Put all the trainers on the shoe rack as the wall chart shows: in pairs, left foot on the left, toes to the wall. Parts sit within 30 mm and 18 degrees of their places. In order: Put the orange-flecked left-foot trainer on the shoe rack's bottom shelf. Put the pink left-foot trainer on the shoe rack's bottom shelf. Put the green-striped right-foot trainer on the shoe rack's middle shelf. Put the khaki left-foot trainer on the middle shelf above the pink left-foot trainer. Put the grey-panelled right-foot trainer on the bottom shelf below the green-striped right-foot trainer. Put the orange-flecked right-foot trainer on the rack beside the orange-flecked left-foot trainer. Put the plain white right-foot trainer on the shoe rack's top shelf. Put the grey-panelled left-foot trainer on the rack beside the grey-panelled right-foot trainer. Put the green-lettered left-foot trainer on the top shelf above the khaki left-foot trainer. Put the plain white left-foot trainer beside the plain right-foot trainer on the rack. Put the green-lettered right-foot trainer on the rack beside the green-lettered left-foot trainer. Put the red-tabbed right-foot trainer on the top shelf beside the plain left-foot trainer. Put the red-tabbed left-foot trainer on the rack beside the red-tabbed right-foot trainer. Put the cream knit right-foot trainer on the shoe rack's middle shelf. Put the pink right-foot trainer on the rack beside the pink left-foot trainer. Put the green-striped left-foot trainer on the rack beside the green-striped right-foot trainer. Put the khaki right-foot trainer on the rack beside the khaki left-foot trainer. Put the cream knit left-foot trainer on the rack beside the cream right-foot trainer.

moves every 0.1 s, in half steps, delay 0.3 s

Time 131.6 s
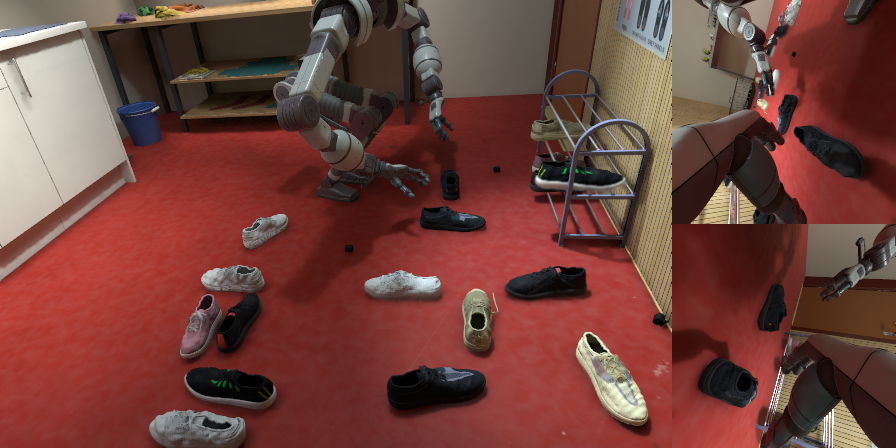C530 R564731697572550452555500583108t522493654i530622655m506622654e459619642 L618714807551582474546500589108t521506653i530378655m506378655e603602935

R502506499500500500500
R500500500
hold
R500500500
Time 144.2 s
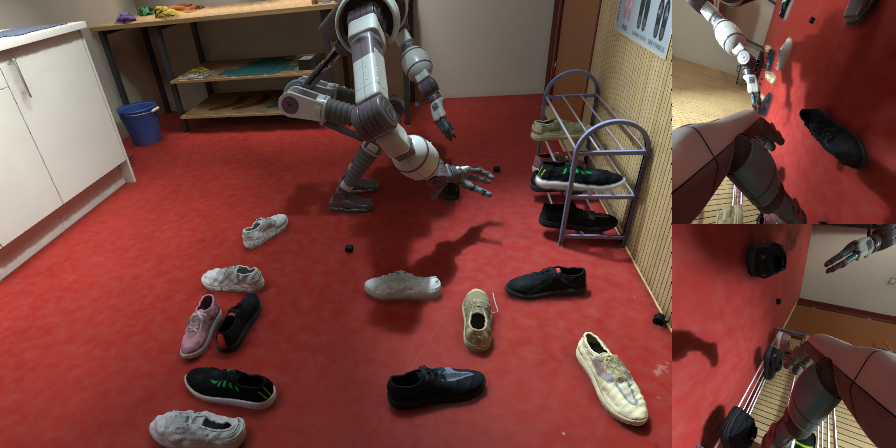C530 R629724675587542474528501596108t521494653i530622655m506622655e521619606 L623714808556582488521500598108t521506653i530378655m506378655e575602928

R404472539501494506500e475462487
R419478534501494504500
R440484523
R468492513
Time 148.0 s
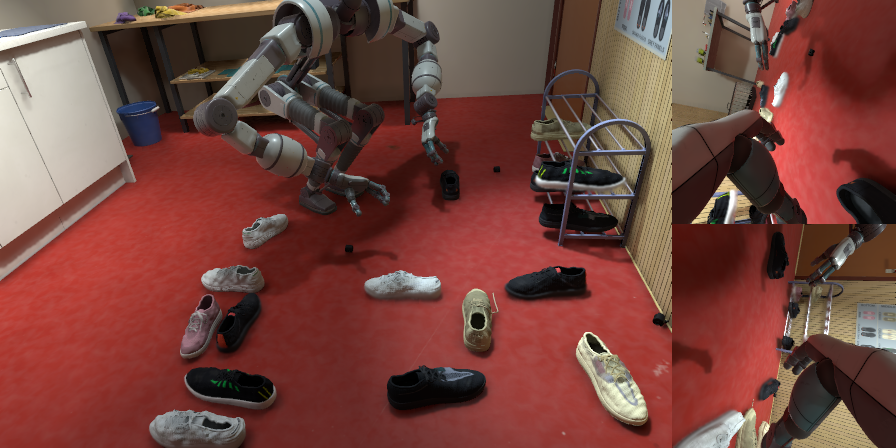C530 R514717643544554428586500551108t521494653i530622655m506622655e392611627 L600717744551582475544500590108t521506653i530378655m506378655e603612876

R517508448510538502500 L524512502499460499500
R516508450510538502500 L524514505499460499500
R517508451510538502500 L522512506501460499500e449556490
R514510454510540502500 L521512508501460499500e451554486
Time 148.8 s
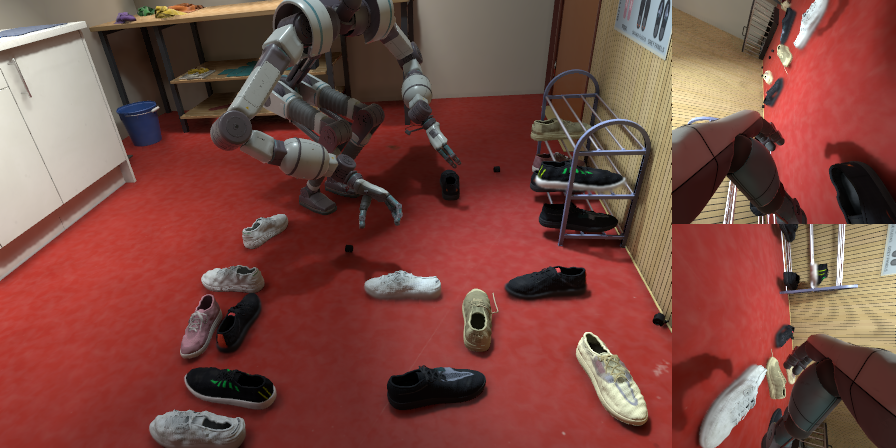C530 R519723619495566425600500494108t521494653i530622655m506622655e404626627 L611723747556582509484500599108t521506653i530378655m506378655e580637874

R513510461510538496500 L514514512500460500500
R514508462510538496500 L512512513500460500500
R513508464509538497500 L509512513501460499500
R512508466507538496500 L508514514501460499500
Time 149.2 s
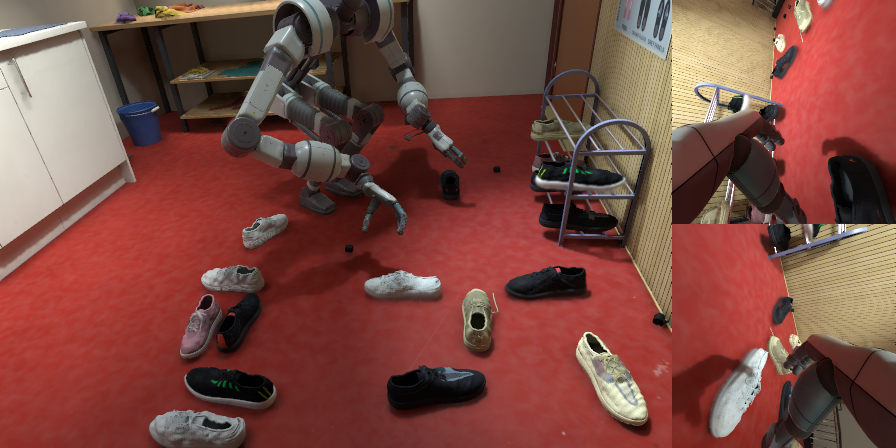C530 R521725612479571433595500470108t521494653i530622655m506622655e409631628 L614725749552582523460500592108t521506653i530378655m506378655e572646871

R515508467507538493500 L507514513501460499500e452544460
R515508467507538493500 L505512514501462499500e458540458
R515508469507538493500 L505512514501462499500e456540456
R517508471507538493500 L501512513500460500500e455542455
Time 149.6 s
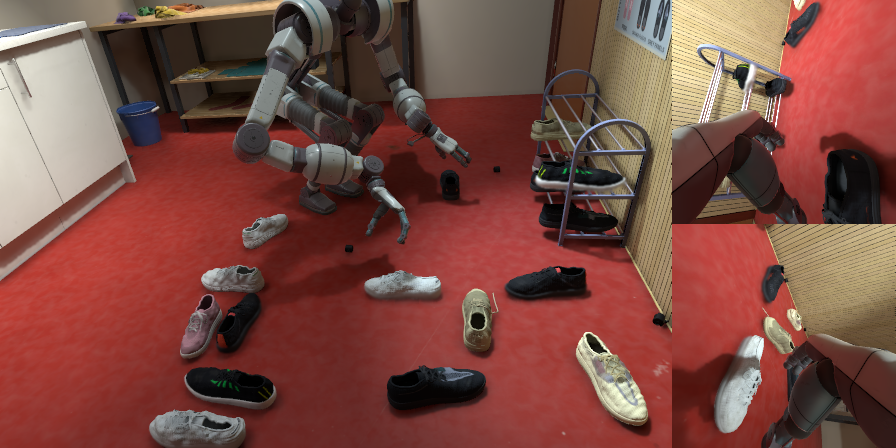C530 R523727604464576446583500445108t521494653i530622655m506622655e417638629 L616728753543582537435500576108t521506653i530378655m506378655e560657864

R517506471506536492500 L501512513500460500500e458540452
R517508471506536492500 L497512514501460499500e459536450
R516508474505538490500 L495512513501460499500
R519508474503538492500e546524509 L495516513501462499500
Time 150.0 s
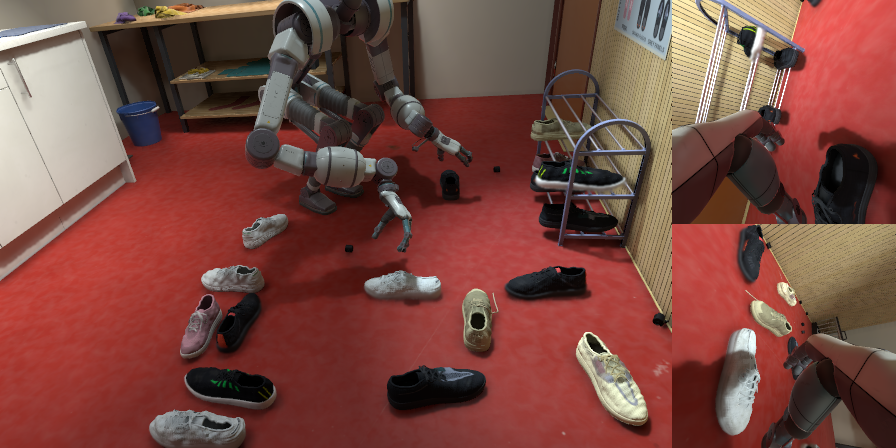C530 R526729598455581462565500424108t521494653i530622655m506622655e425644631 L617730757531582548416500555108t521506653i530378655m506378655e551665855

R519508474503538492500 L495528510501470499500
R519506474503536492500 L497542508501476499500
R519508477502536490500 L497554503500486500500
R521506475502538490500 L500558500
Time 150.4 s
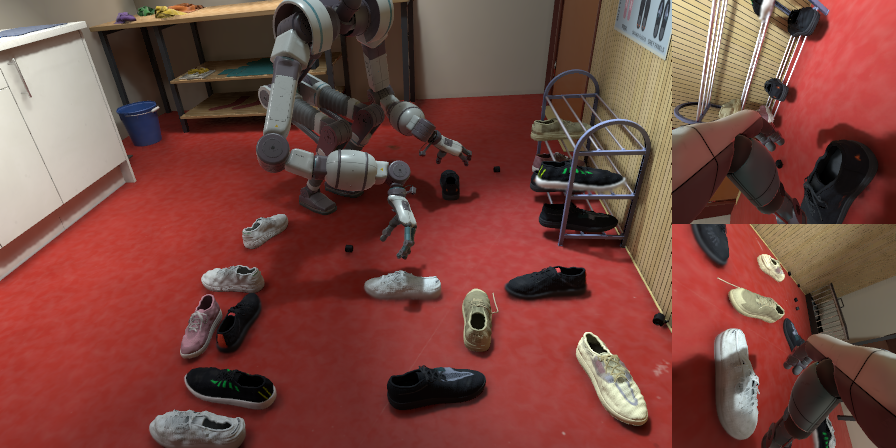C530 R529731593452585479541500409108t521494653i530622655m506622655e434650633 L615733760516582555404500528108t521506653i530378655m506378655e542672845

R522506477502538490500 L500542500e502502493
R522506477499536490500 L500522500500500500500e504500499
R522510477499534490500
R520518481499532493500
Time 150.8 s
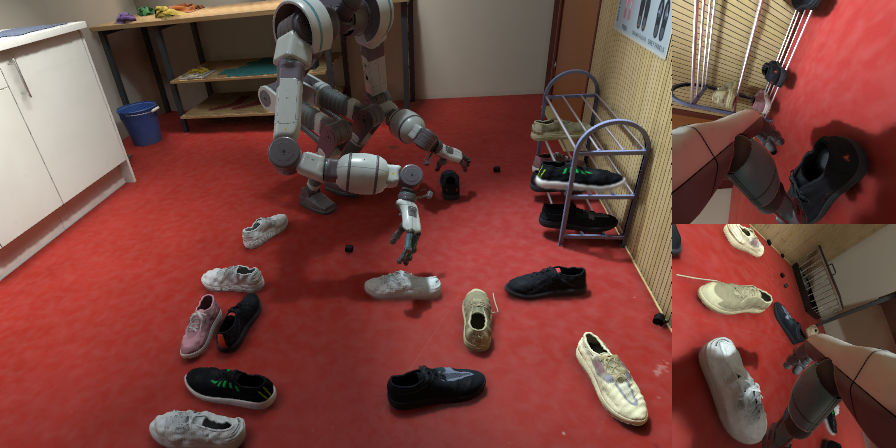C530 R534733588455589494514501401108t521494653i530622655m506622655e444655636 L615744761510582557401500517108t521506653i530378655m506378655e538675839

R516534485497526494500e546512511
R510550490499516496500 L500502500
R504554496499508499500
R503548500499502499500
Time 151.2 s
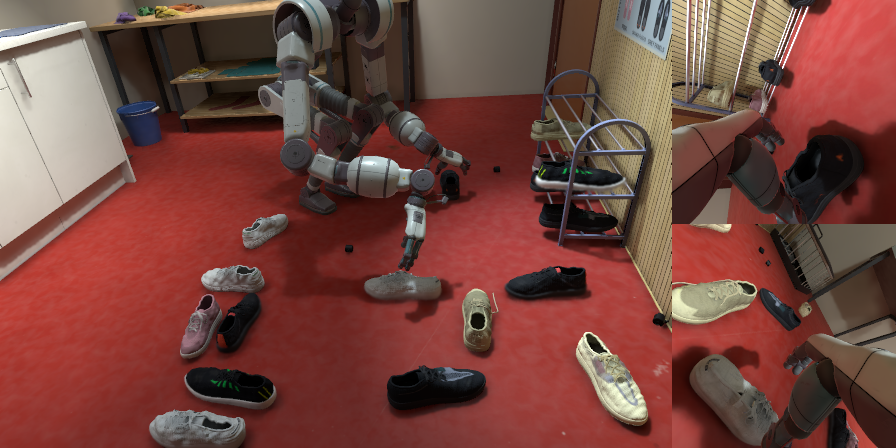C530 R538735584461592505488501401108t521494653i530622655m506622655e455659639 L615746761510582557401500517108t521506653i530378655m506378655e539675838

R500528500
R500512500
hold
hold
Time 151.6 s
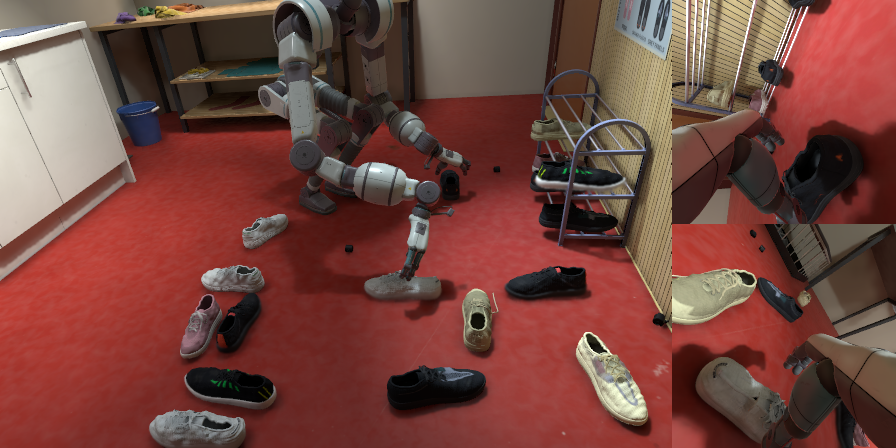C530 R540745583463592508480500402108t521494653i530622655m506622655e461661642 L615747761510582557401500517108t521506653i530378655m506378655e539675838

hold
hold
hold
L501500501
hold
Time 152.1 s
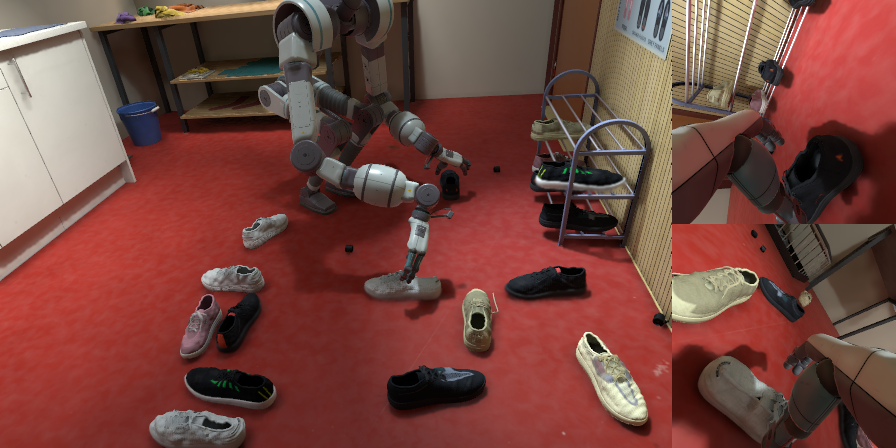C530 R540747583463593507481500402108t521494653i530622655m506622655e461661642 L615747761510582557401500517108t521506653i530378655m506378655e539675838

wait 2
R500514500 L500514500
R500530500 L500530500t500499500i500501500m500501500
R500554500 L500552500t500495500i500504500m500504500
R499568499t500502500i500499500m500499500e528508512 L500568500t500492500i500508500m500508500
R500572500t500505500i500495500m500495500e531508512 L500570500t500490500i500510500m500510500
